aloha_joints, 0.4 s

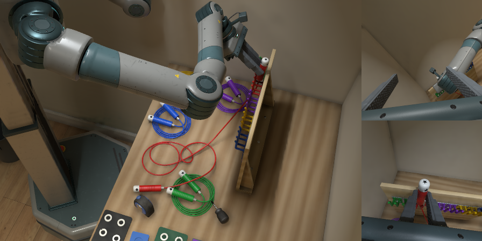R joints 72 33 -87 104 28 -101 -76, 725 -252 318, 58 -44 -68, -60 -80 1, 22. L joints 47 -13 -14 137 30 -111 159, 565 -56 641, 64 -71 -29, -75 -51 -41, 128. Torso joints 925. Camera 181 -1086 1426, 17 53 -83, 95 -31 -1
[0.825, -0.223, -0.241, 2.397, 0.532, -1.940, 2.772, 1.00, 1.255, 0.572, -1.516, 1.808, 0.496, -1.761, -1.322, 0.18, 0.925]

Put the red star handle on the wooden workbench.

[0.826, -0.223, -0.241, 2.397, 0.532, -1.940, 2.772, 1.00, 1.315, 0.577, -1.494, 1.843, 0.556, -1.813, -1.340, 0.09, 0.925]
